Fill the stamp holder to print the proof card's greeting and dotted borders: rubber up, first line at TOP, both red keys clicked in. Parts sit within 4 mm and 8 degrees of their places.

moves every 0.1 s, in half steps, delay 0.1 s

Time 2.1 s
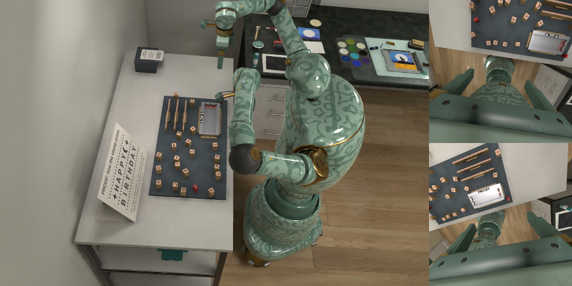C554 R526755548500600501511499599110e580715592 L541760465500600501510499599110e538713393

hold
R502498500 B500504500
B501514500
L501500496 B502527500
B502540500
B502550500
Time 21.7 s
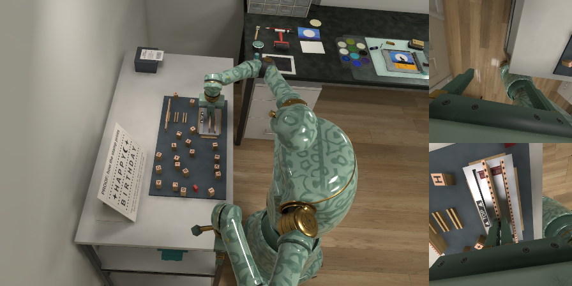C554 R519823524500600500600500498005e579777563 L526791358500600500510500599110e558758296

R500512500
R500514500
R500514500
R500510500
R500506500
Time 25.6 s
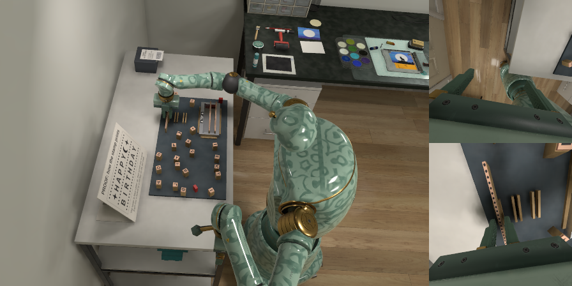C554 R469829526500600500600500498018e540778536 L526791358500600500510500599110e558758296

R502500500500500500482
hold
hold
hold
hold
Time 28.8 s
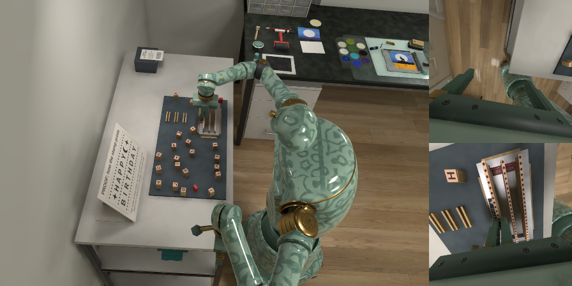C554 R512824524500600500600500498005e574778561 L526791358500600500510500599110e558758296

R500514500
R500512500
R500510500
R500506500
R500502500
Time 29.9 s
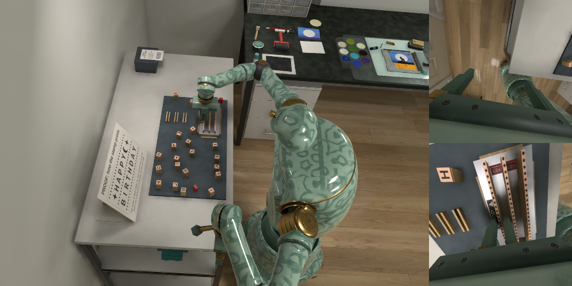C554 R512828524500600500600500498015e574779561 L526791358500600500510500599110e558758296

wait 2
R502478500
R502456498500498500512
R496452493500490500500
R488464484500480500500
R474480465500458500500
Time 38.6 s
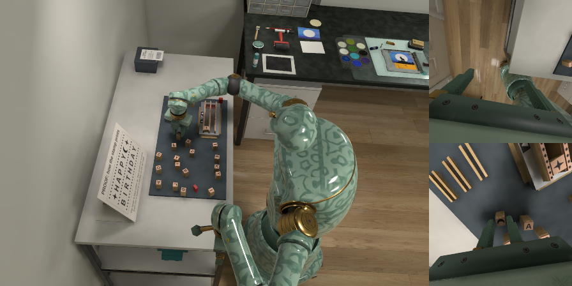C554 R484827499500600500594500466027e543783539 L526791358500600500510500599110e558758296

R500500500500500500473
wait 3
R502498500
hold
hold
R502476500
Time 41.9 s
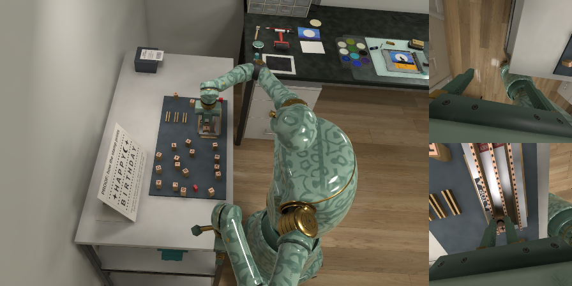C554 R515824513500600500600500497019e570778559 L526791358500600500510500599110e558758296

hold
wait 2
R502498500500498500510
R502498500500498500508
R502500500500500500500
R500500500
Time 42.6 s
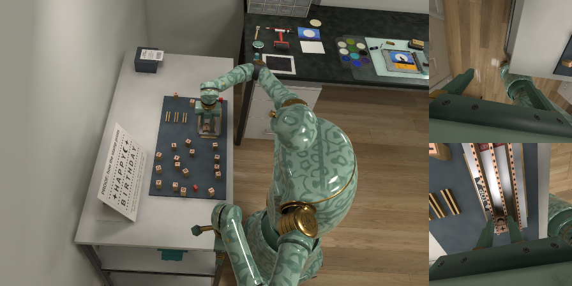C554 R515824513500600500600500498027e570778559 L526791358500600500510500599110e558758296

hold
hold
hold
R502486500
R503474495
R506472474500496500500
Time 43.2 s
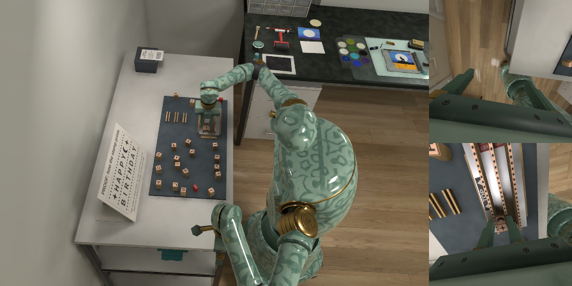C554 R515822513500600500600500498027e570778559 L526791358500600500510500599110e558758296

R512478446500494500500
R519488410500490500500
R525496384500486500500e426518453
R530500368500484500500e415524439
R529500364500484500500e407520425
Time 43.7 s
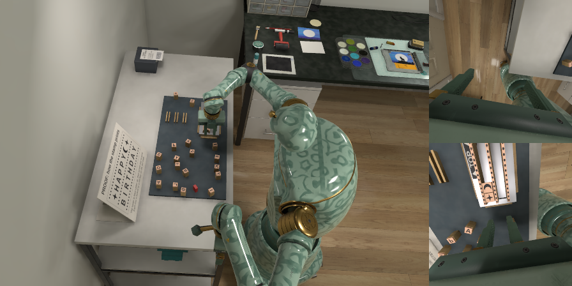C554 R519819492500600500600500506027e559778554 L526791358500600500510500599110e558758296

R529500364500484500500e408514412
R529500366500484498500
R528504371500484500500e422500399
R527510381498486500500
R518512418498490500500
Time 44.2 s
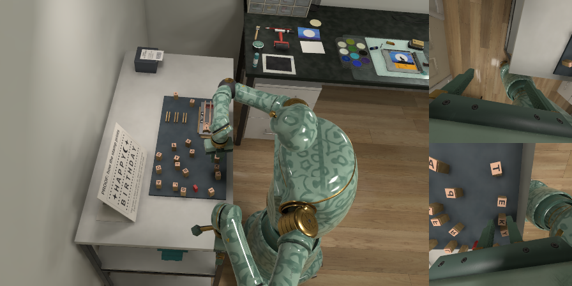C554 R527819458500600501598500521027e536781530 L526791358500600500510500599110e558758296

R510512453
R504508481498498498500
hold
hold
hold
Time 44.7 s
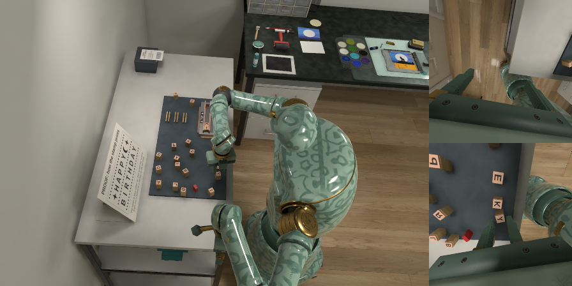C554 R528821449500600500597500524027e530782519 L526791358500600500510500599110e558758296

R500508500
R500518498500498500500
R500522498
R500518498
R500514500
R500510500
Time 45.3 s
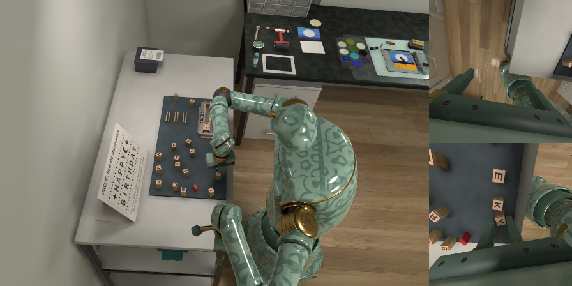C554 R528825448500600500597500525027e531785519 L526791358500600500510500599110e558758296

hold
hold
R502498502500500502473
hold
R500500500500500500500
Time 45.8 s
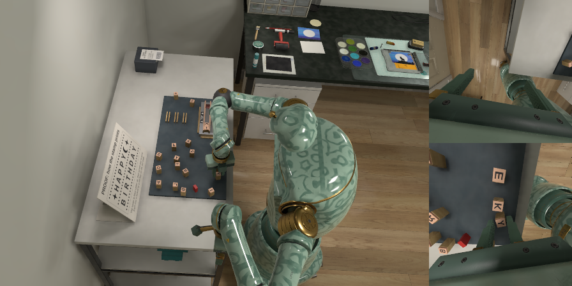C554 R528827448500600500597500525022e531785519 L526791358500600500510500599110e558758296

R500500500
hold
hold
R502476500
R502452500
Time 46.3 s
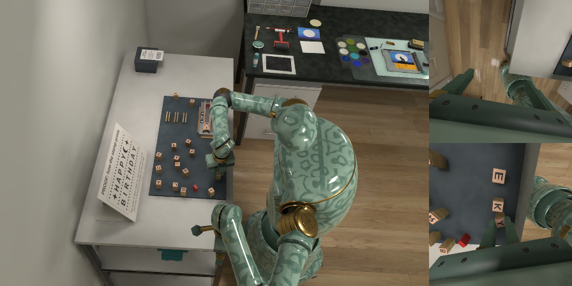C554 R528827448500600500597500525019e531785519 L526791358500600500510500599110e558758296

R500436502500502500500
R499436506500510500500
R497460523500534500500
R493484543500560500500
R491498561500582498500e528506553
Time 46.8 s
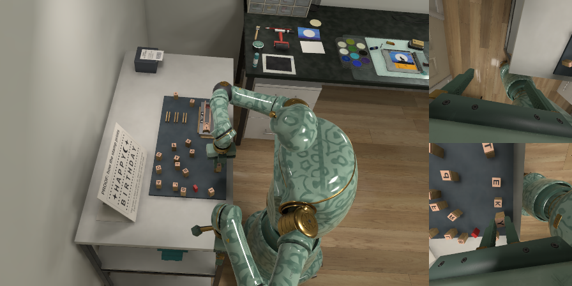C554 R527814451500600500600500508019e530777520 L526791358500600501510499599110e558758296

R488500572500598500500e537500563
R488500574502602500500e541500563
R488500574502604500500e544498560
R488500574500606500500e548500557
R486498575500608500500e550498556
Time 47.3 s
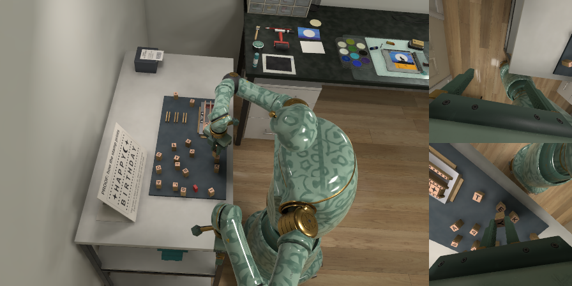C554 R524814470500600500568500427019e540778536 L526791358500600501510499599110e558758296

R486498575500604500500
R486498575502606500500
R488500574502604500500e550498542
R488500574500604500500
R488498574500606500500
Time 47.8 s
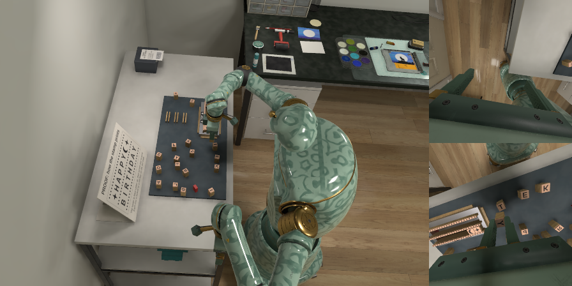C554 R520814490500600500479500402019e553779549 L526791358500600501510499599110e558758296

R488500574500606498500e546498531
R486500575500606498500
R486500575502604500500
R487502571502600500500e539498520
R490504564500590500500e534496515
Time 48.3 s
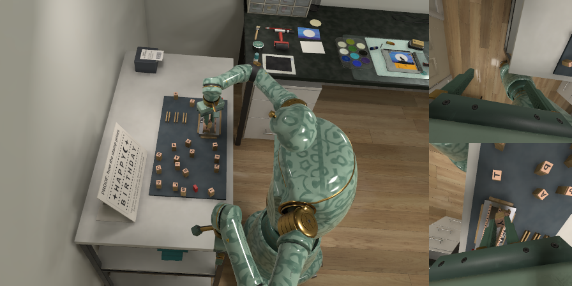C554 R517814510500600500408500462019e566779557 L526791358500600501510499599110e558758296

R494506544500564500500e525500511
R497508525502536500500
R498504511502516500500
hold
hold
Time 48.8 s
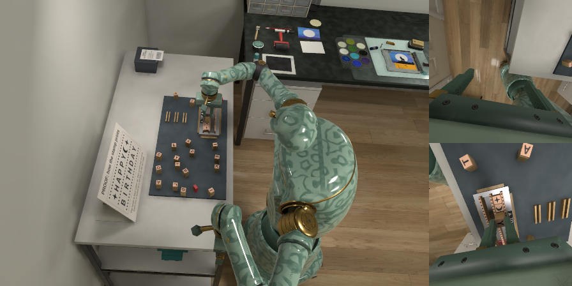C554 R515815518500600500400500503019e571779560 L526791358500600500510500599110e558758296

hold
R502506500
R502510500
R500516500
R500520500
R500526500
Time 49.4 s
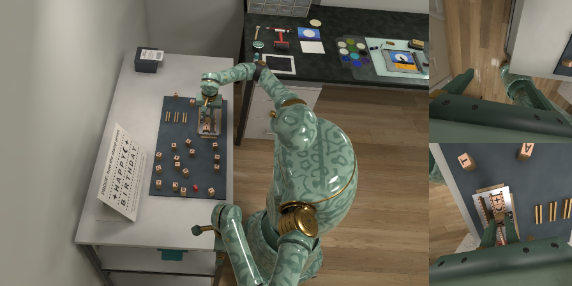C554 R515817518500600500400500503019e572780560 L526791358500600500510500599110e558758296

R500528500
R502524500
R502516498
hold
R500502500
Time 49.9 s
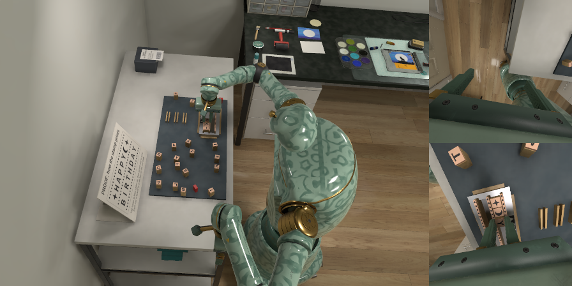C554 R515824518500600500400500502019e573783560 L526791358500600500510500599110e558758296

hold
hold
R502500500500500500510
R502500500500500500508
hold
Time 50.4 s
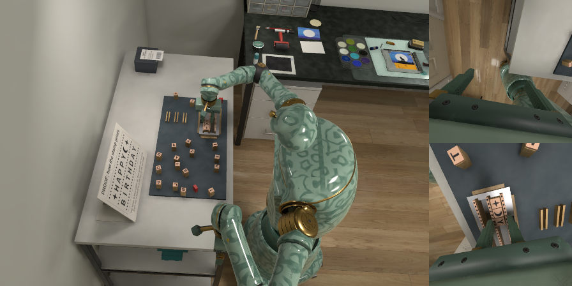C554 R515824518500600500400500502028e573783560 L526791358500600500510500599110e558758296

R500500500
hold
hold
R500486500
R497472497500496500500
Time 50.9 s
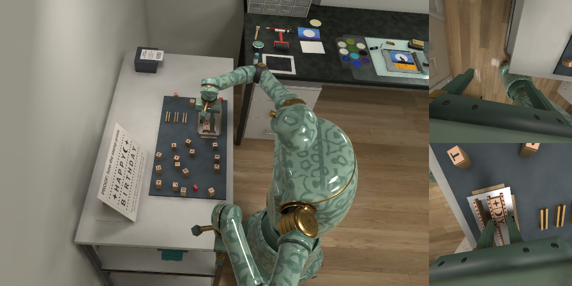C554 R515824518500600500400500502027e573783560 L526791358500600500510500599110e558758296

R486470485500480500500
R471478470500458500500
R450488452500432500500
R434494435500412502500
R428498426500402502500
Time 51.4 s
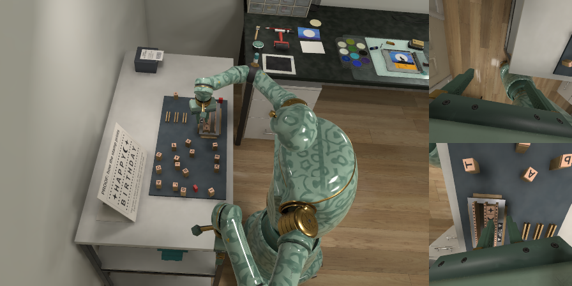C554 R507819511500600500406500465027e564780556 L526791358500600500510500599110e558758296

R428498426500400502500
R426498426498398502500
R426500426498398502500
R429504430498404502500
R434510435498412502500
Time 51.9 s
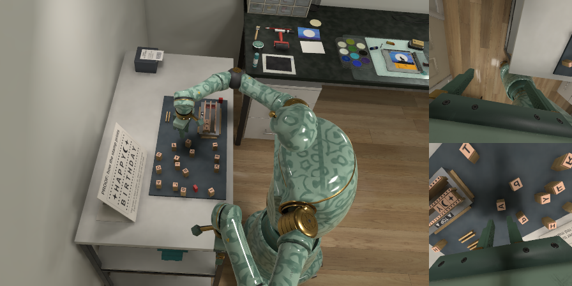C554 R488819492501600500470500405027e543775540 L526791358500600500510500599110e558758296

R455514455498438502500
R473514473500464502500
R490508490500484502500
hold
hold
